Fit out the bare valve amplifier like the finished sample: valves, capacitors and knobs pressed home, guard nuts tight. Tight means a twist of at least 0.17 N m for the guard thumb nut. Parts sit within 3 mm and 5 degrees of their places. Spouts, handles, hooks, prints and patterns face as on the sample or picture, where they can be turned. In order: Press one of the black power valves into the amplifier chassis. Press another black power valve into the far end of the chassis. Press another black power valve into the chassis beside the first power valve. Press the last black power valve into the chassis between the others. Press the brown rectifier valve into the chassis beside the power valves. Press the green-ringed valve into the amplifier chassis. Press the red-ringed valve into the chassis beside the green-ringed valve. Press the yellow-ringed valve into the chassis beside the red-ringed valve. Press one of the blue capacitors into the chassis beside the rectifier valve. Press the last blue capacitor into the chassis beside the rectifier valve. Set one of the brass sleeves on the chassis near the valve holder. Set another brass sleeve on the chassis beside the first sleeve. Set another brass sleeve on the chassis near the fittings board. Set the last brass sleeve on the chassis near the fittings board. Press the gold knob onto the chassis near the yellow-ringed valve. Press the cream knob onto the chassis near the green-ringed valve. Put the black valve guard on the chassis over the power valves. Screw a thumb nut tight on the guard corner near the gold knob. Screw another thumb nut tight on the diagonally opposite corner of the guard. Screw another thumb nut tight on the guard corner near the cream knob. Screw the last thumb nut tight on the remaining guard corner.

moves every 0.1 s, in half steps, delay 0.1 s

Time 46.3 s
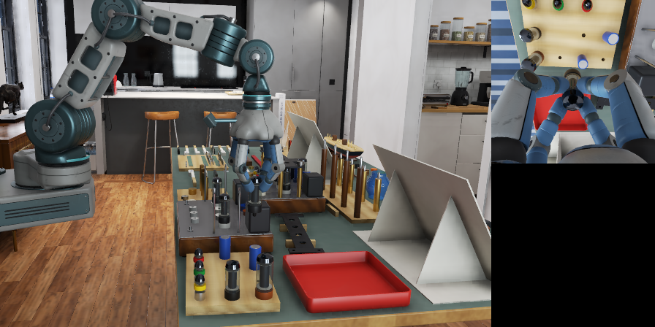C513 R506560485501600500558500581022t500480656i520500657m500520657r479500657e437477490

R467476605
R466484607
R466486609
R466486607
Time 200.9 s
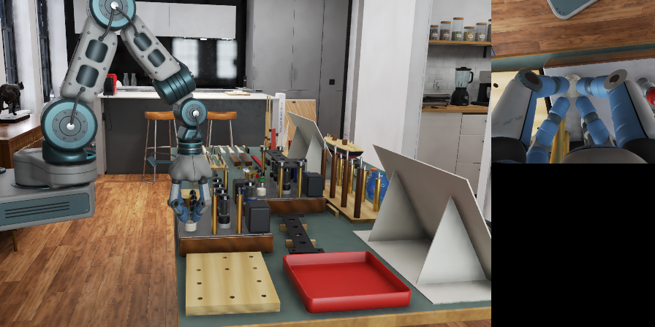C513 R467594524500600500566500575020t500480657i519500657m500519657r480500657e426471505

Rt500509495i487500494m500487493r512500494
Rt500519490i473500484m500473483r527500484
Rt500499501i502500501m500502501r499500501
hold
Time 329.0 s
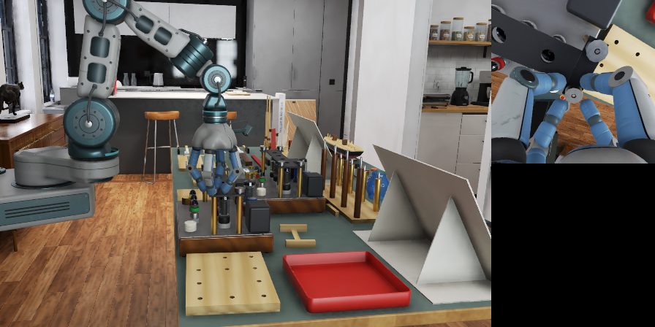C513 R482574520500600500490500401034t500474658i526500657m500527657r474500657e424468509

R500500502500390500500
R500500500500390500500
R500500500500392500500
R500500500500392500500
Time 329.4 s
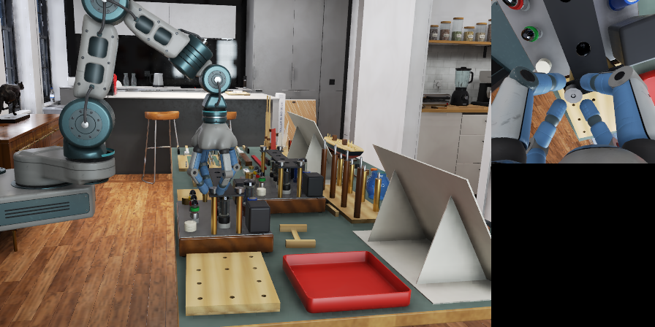C513 R482574520500600500564500423034t500474658i526500657m500527657r474500657e424468507

R500500500500392500500
R500498500500390500500
R500500500500390502500e501504486
R500500500500392502500
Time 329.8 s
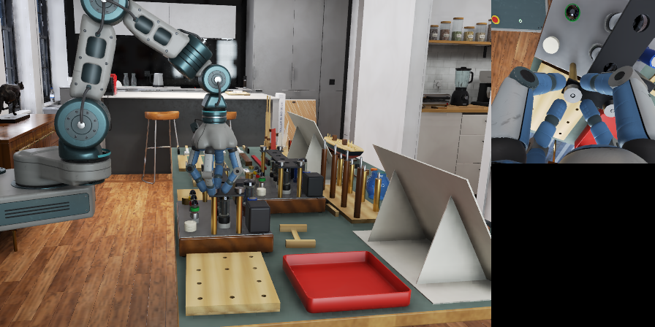C513 R482574520500600500600500492034t500474658i526500657m500527657r474500657e424468505

R500500500500392500500
R500500502500390500500
R500500500500390500500
R500500498500392500500
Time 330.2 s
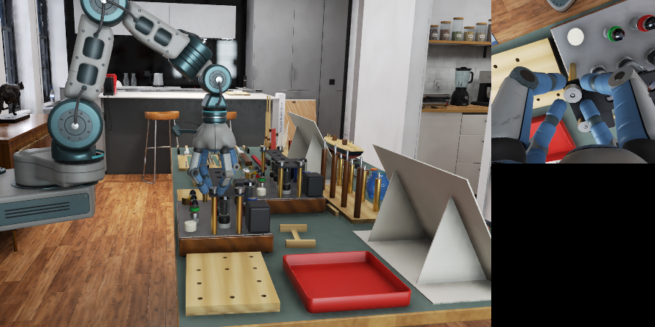C513 R482574520500600500575500567034t500474658i526500657m500527657r474500657e424469503

R500500500500392500500
R500500502500392500500
R500500500500392500500
R500498500500390500500
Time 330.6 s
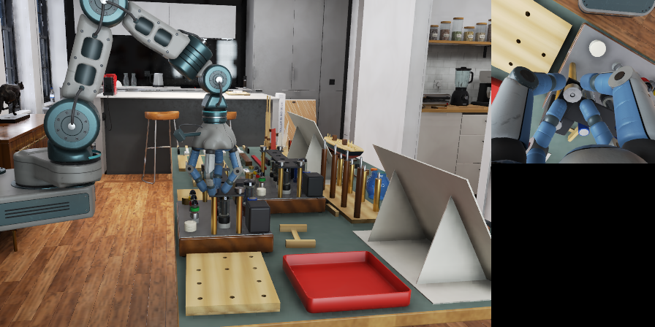C513 R482574520500600500505500600034t500474658i526500657m500527657r474500657e424470503

R500498500500390500500
R500500500500392500500
R500502500500392498500
R500502500500390498500
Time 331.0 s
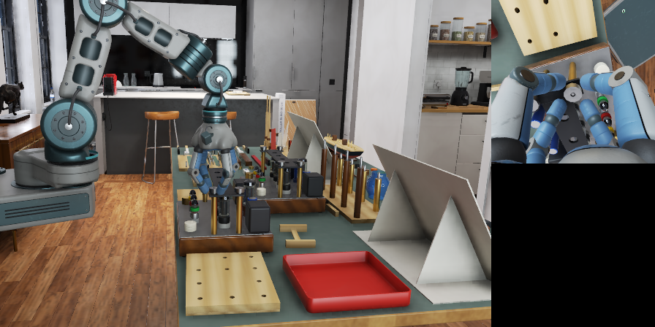C513 R482574520500600500432500573034t500474658i526500657m500527657r474500657e424470502

R500502500500398500500
R500500500500436500500
R500500500500476500500
hold
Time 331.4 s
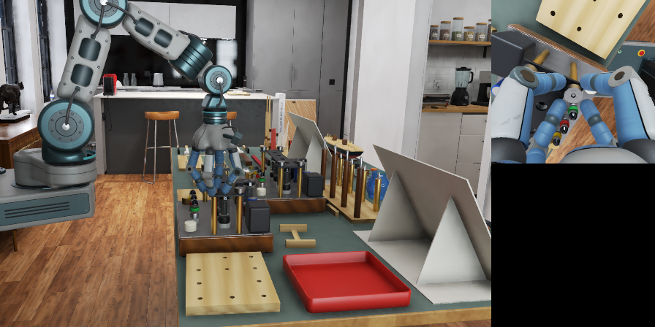C513 R482574520500600500401500514034t500474658i526500657m500527657r474500657e424470501

hold
Rt500506500i496500501m500495500r505500500
hold
Rt500506500i495500500m500495500r505500500
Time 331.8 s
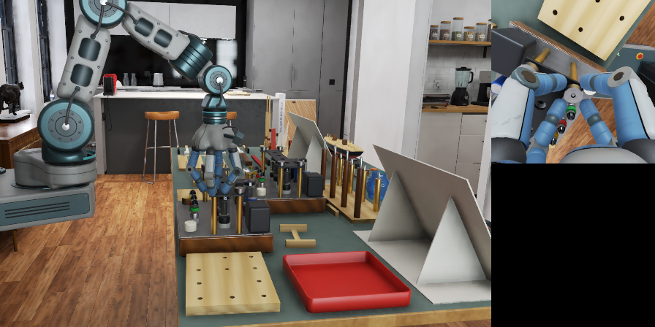C513 R482574520500600500401500513029t500477658i524500658m500525657r476500658e424470501

Rt500506500i494500500m500495500r505500500
Rt500501500i494500500m500495500r505500500
Rt500500499i499500500m500495500r505500500
Rt500507497i492500496m500493497r507500497
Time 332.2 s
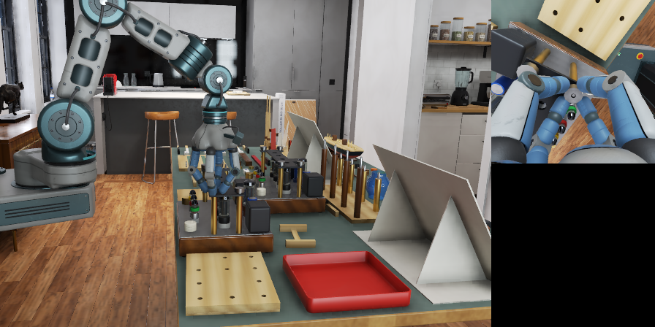C513 R482574520500600500401500513021t500480658i520500659m500520658r480500658e424470501

Rt500517492i479500488m500481489r520500489
Rt500520490i474500484m500476485r525500484
Ri475500485r524500485
hold
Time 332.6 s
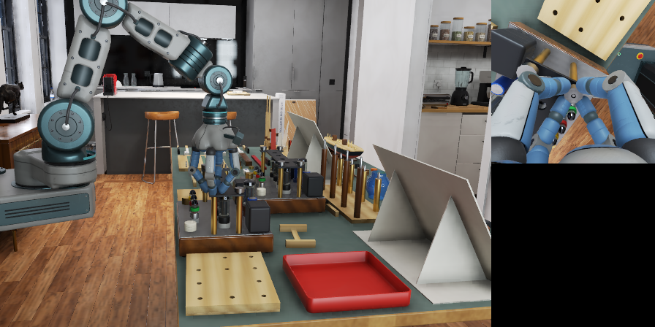C513 R482574520500600500401500513018t500482657i519500657m500518657r482500657e424470501

Rt500517491r523500486
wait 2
R500498500500544500500e497502495
R500498500500588500500
R500498500500608500500t500518490i474500485m500475485r525500485
R500498502500608500500t500521488i471500482m500472482r528500482
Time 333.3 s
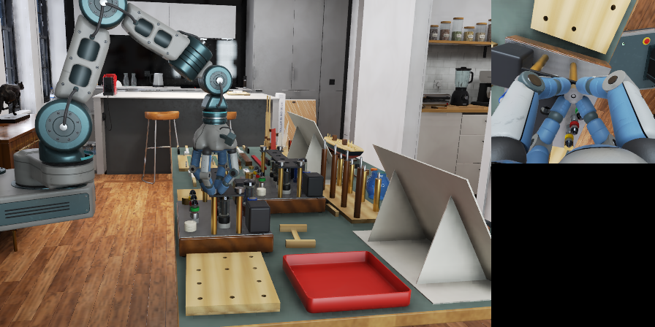C513 R482574520500600500409500542017t500482657i519500657m500518657r482500657e424471501

R500498502500608500500t500523487i468500479m500469479r531500479
R500498502500610500500t500523486i467500478m500468478r532500478
R500498502500610500500
R500498502500608500500
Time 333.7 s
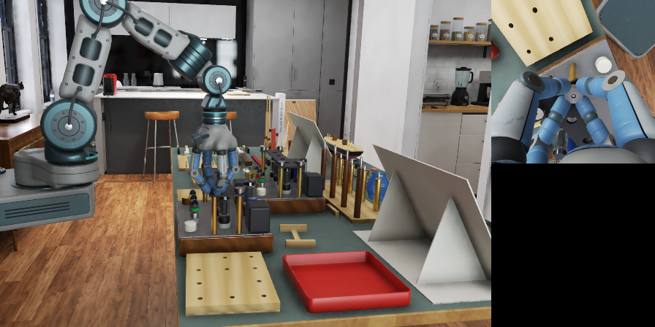C513 R482574520500600500467500595017t500483657i518500657m500518657r483500657e424470502

R500498502500608500500
R500498502500610500500e500500498
R500498502502610500500
R500498502502608500500
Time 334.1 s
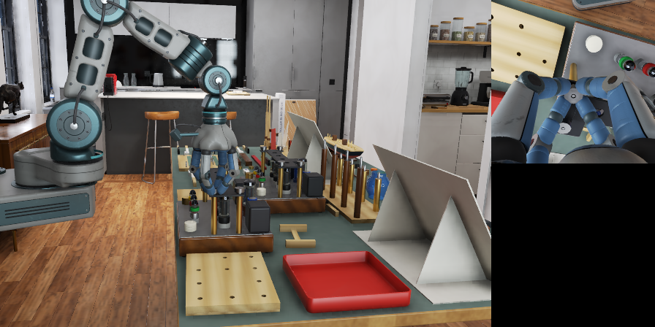C513 R482574520500600499545501589017t500483657i518500657m500518657r482500657e424469503

R500498502500608500500
R500498502500608500500
R500498502500610500500
R501498502500610500500
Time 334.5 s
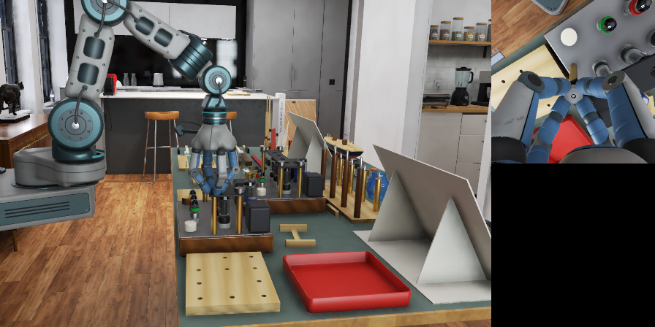C513 R482574520500600500595500530017t500483657i518500657m500518657r482500657e424469504

R501498502500610500500
R501498502500608498500
R502498500500608498500
R502498500500610500500e499500504
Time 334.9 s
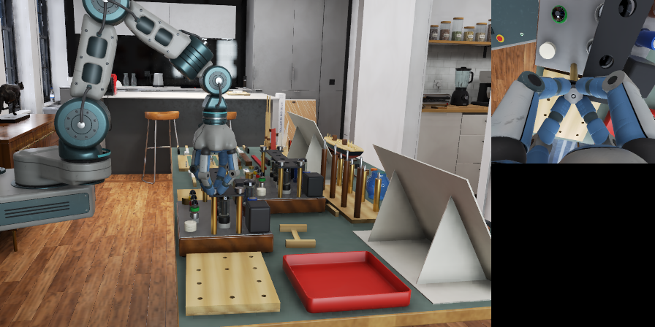C513 R482574520500600500588500452017t500483657i518500657m500518657r482500657e424468506

R502498500500610500500
R500498500500608500500
R500498500500608500500
R500498500500610500500
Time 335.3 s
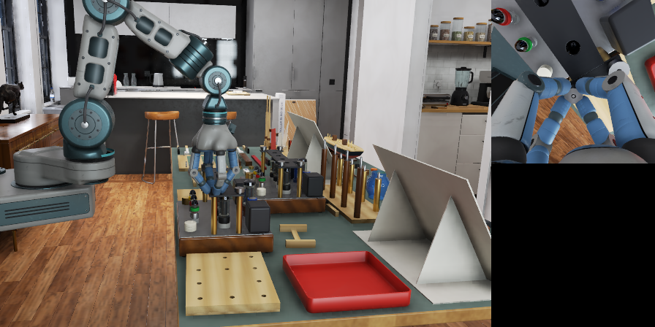C513 R482574520499600500527500404017t500483657i518500657m500518657r482500657e424468508

R500498500500610500500t500522488i467499478r532499478
R500498500500610500500
R500498500500608500500e496498509
R500498500498602500500t500523487i467499478r532499477
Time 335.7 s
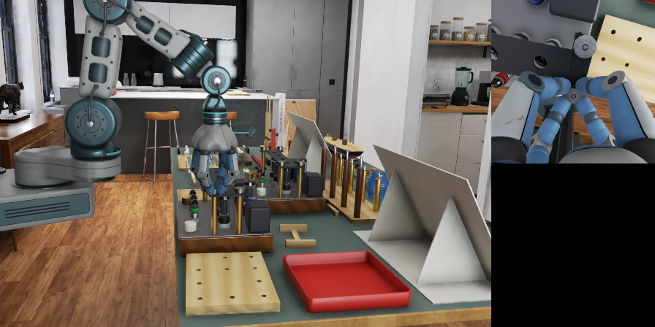C513 R482574520499600501450500414017t500483657i518500657m500518657r482500657e424468511

R500498500498564500500
R500498500500524500500
Rt500520489i470499481m501470481r529499481
R500498500500500500500t500516492i476499486m501477486r523499486
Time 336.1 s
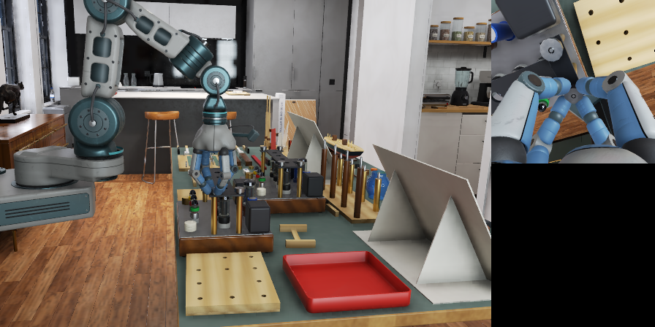C513 R482574520500600500415500447017t500483657i518500657m500518657r483500657e424467513

Ri476499486m501477486r523499486
Rt500512494i481499490m501482490r518499490
Rt500504498i493500497m500493497r506500497
Rt500499500i501500500m500501500r499500500
Rt500497500i503500500m500503500r497500500
Rt500495500i505500500m500504500r496500500
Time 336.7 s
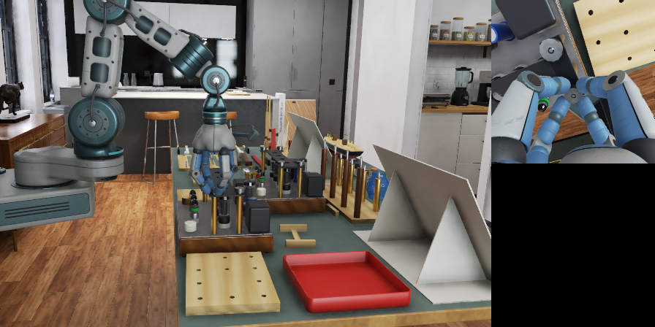C513 R482574520500600500415500447020t500481658i520500658m500520657r481500657e424467513

Rt500493500i507500500m500507500r493500500
Ri505500500m500505500r495500500
Rt500497500m500503500
R500500500500492500500
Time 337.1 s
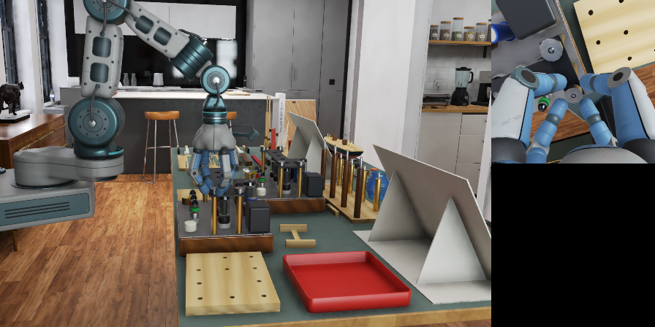C513 R482574520500600500415500447033t500474658i526500658m500526657r475500657e424467513

R500498500500456500500
R500498500500416500500
R498498500500396500500
R498500500500392500500
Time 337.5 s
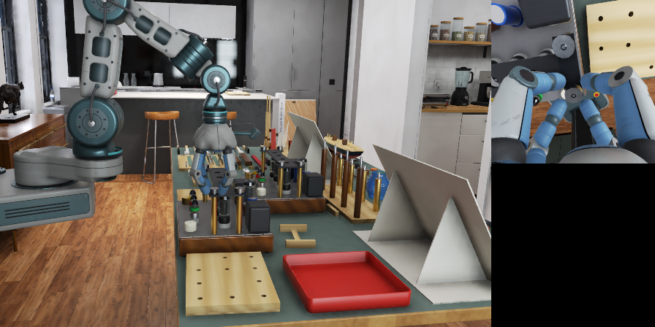C513 R482574520500600500435500424034t500473658i527500658m500526657r474500657e424467512

R500500500500390500500e503502480
R502500500500390500500
R500500500500392500500
R500500502500392500500
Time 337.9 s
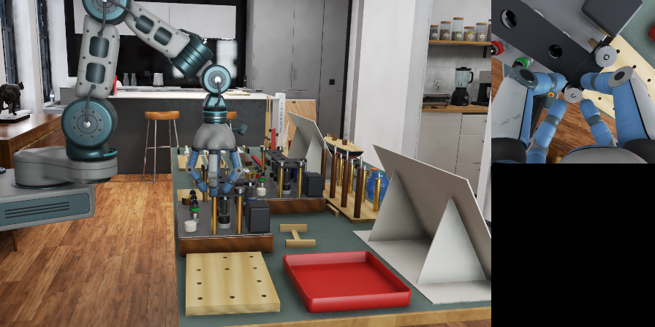C513 R482574520500600500510500400034t500473658i527500658m500527657r474500657e424468508

R500500500500390500500
R500500498500390500500
R500500500500392500500
R500500502500392500500
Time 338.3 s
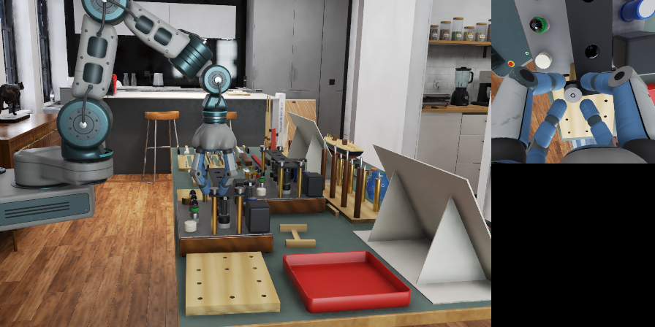C513 R482574520500600500578500438034t500473658i527500658m500527657r474500657e424468506

R500500500500390500500
R500500500500390500500
R500500500500392500500
R500500500500392500500e501506488
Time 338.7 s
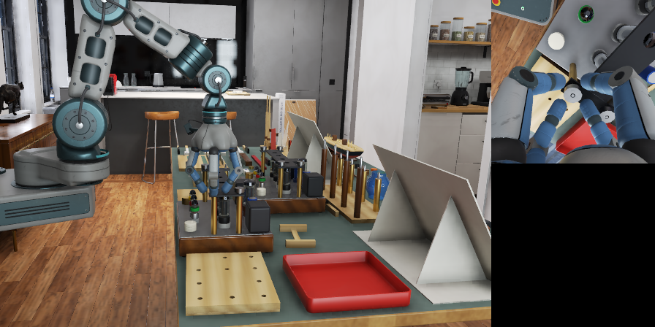C513 R482574520500600500599500513034t500473658i527500658m500527657r474500657e424469505

R500500500500392500500
R500498500500390500500
R500500500498390500500
R500500500498392500500
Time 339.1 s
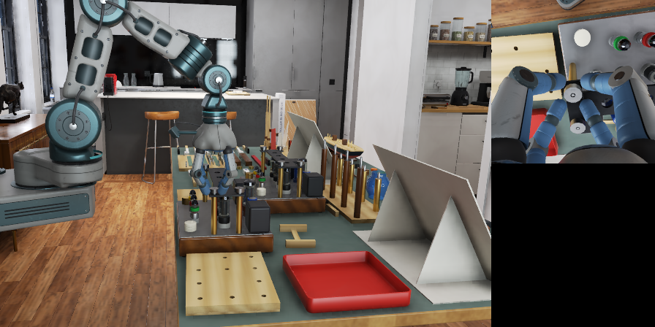C513 R482574520500600500560500580034t500473658i527500658m500527657r474500657e424469503

R500500500500392500500
R500500500500390500500
R500500500500390500500
R500498500500392500500
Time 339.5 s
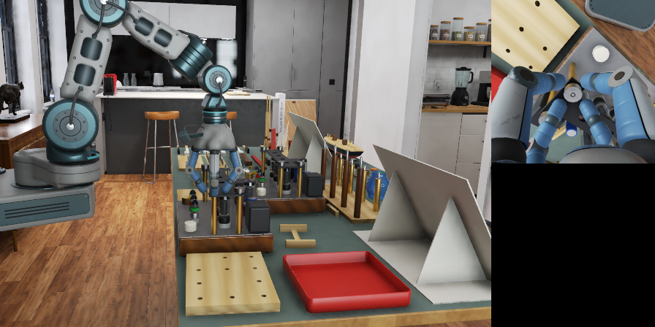C513 R482574520500600500484500599034t500473658i527500658m500527657r474500657e424470502

R500500500500392500500
R500500500500392500500
R500502500500392500500
R500502500500398498500
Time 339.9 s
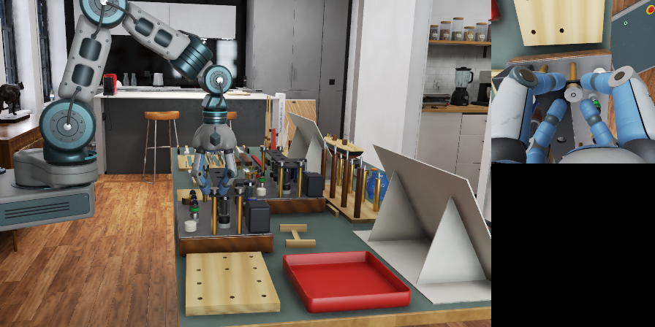C513 R482574520500600500418500557034t500473658i527500658m500527657r474500657e424470502

R500500500500434498500
hold
R500500500
hold
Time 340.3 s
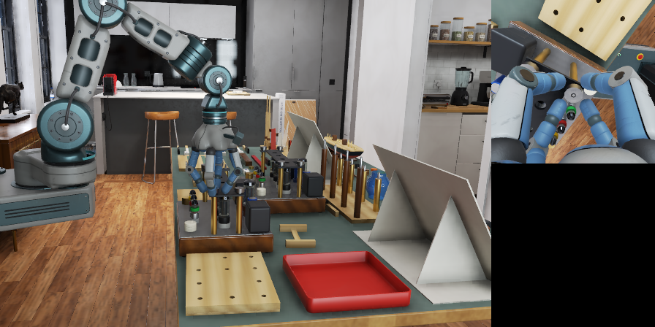C513 R482574520500600500401500512034t500473658i527500658m500527657r474500657e424470501

hold
R500500500500500500500
Rt500505500i495500500m500495500r504500500
hold
Rt500505500i495500500m500495500r504500500
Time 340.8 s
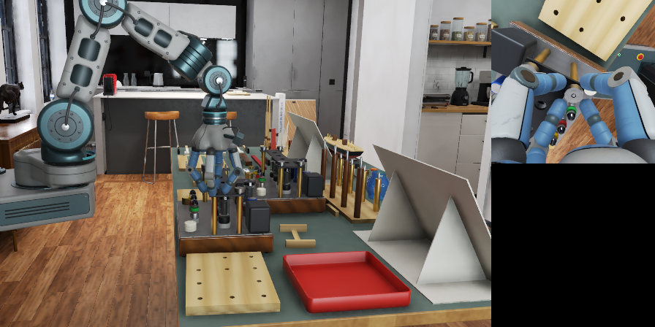C513 R482574520500600500401500512030t500476658i525500658m500524657r476500657e424470501

Rt500505500i495500500m500495500r505500500
Rt500505500i495500500m500495500
Rt500503500i499500500m500498500r505500500
Rt500502499i498500499m500498499r501500500
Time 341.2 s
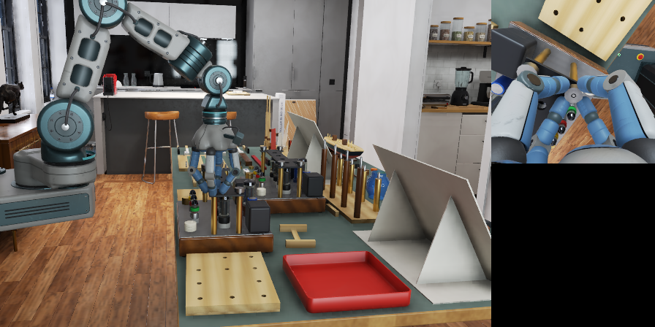C513 R482574520500600500401500512021t500480658i521500658m500521658r480500658e424470501

Rt500510494i485500492m500485492r513500493
Rt500518490i472500484m500473484r525500485
Rm500474485
Ri475500486
Rr523500487
